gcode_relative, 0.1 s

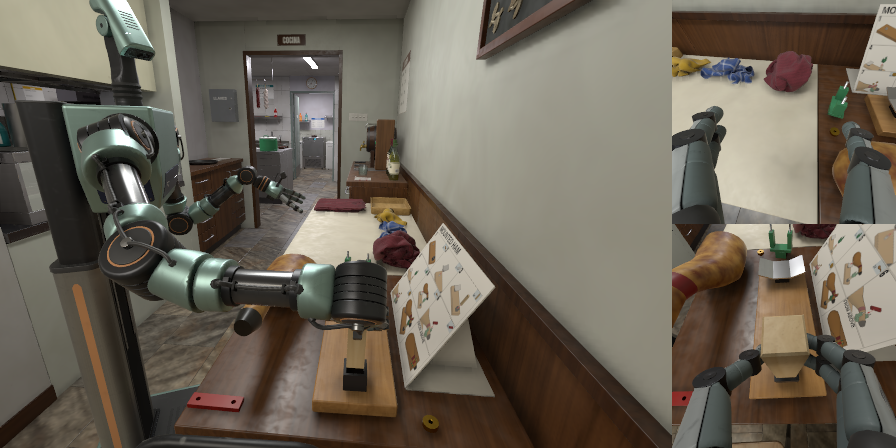R 502 -510 192, 28 69 -67, 92 -38 0, 29, tips 0 -23 145, 12 24 146, -12 24 146. L 546 220 250, 84 -18 -51, -25 -96 -7, 126, tips 0 75 145, 12 -74 147, -12 -74 147. Base. Camera 290 -1002 556, 30 91 -30, 95 -31 1

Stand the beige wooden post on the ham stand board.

T1 G91 G1 X-0.1 Y0.8 Z-4.0 A-0.1 B-0.5 C0.0 S14.5
